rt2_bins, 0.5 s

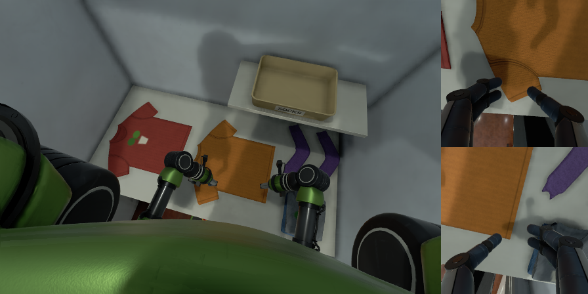R 300 -174 127, 14 -1 -99, 25 -97 4, 40, tips 0 -29 146, 12 28 146, -12 28 146. L 268 121 93, 0 0 -100, -8 -100 0, 40, tips 0 29 145, 12 -28 147, -12 -28 147. Base. Camera 88 11 940, 39 7 -92, 19 -98 0

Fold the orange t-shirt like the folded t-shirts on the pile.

0 128 128 102 128 128 128 174 128 128 128 128 128 128 128 128 128 127 128 102 128 128 128 174 128 128 128 128 128 128 128 128 128 128 128 128
